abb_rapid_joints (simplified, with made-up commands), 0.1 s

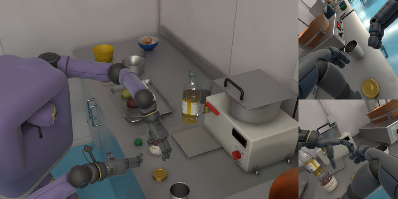R joints 55 28 -51 96 -106 36 -123, 562 0 156, -17 92 -37, 98 18 0, 83, tips 17 -19 100, 26 100 102, 7 100 102. L joints 89 22 -76 73 67 -64 23, 653 89 139, -1 0 -100, -88 48 1, 79, tips 17 7 105, 26 -87 106, 7 -87 106. Torso joints 322. Camera 1016 -771 978, -35 76 -55, 92 39 -4
T_ROB_R: MoveAbsJ [55.3,28.3,-50.6,96.2,-106.3,35.9,-122.7], v10, fine, tool0;
T_ROB_R: g_MoveTo 82.6;
T_ROB_R: Set_thumb [16.6,-19.1,100.2];
T_ROB_R: Set_index [26.3,99.9,102.0];
T_ROB_R: Set_middle [7.2,99.9,102.0];
T_ROB_L: MoveAbsJ [89.2,22.4,-76.2,72.9,66.9,-63.8,22.7], v10, fine, tool0;
T_ROB_L: g_MoveTo 78.8;
T_ROB_L: Set_thumb [16.7,7.1,105.2];
T_ROB_L: Set_index [26.3,-87.3,106.3];
T_ROB_L: Set_middle [7.2,-87.3,106.3];
Set_torso [322.0];

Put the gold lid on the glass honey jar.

T_ROB_R: MoveAbsJ [56.4,29.1,-50.8,98.3,-107.7,36.0,-120.3], v200, fine, tool0;
T_ROB_R: Set_index [26.3,99.8,101.3];
T_ROB_R: Set_middle [7.2,99.8,101.3];
T_ROB_L: MoveAbsJ [88.4,22.8,-72.3,75.4,64.3,-66.8,23.1], v200, fine, tool0;
T_ROB_L: g_MoveTo 79.0;
T_ROB_L: Set_thumb [16.9,7.3,105.1];
T_ROB_L: Set_index [26.3,-87.8,106.1];
T_ROB_L: Set_middle [7.2,-87.8,106.1];
Set_torso [298.2];
